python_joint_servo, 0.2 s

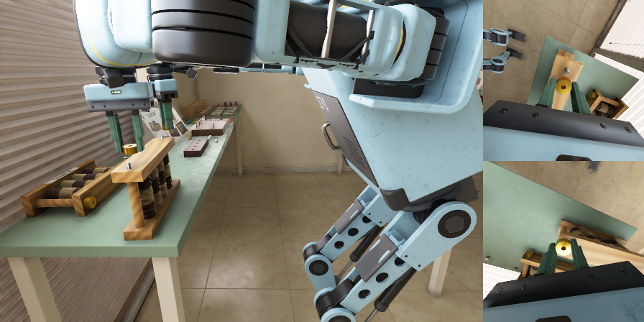R joints 121 13 -85 78 92 -97 -148, 549 -32 976, 0 -1 -100, -56 83 0, 27. L joints 124 37 -90 91 -85 93 152, 554 201 977, 1 0 -100, 99 16 1, 29. Torso joints 397. Base. Camera 301 716 1109, 5 -95 -32, -100 -4 -5
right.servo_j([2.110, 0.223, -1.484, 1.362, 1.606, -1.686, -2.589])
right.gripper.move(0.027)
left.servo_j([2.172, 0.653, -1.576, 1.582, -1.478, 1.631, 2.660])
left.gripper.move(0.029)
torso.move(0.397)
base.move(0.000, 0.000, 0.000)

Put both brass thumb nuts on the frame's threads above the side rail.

right.servo_j([2.105, 0.187, -1.489, 1.296, 1.591, -1.688, -2.744])
right.gripper.move(0.017)
left.servo_j([2.163, 0.684, -1.581, 1.590, -1.487, 1.622, 2.732])
left.gripper.move(0.018)
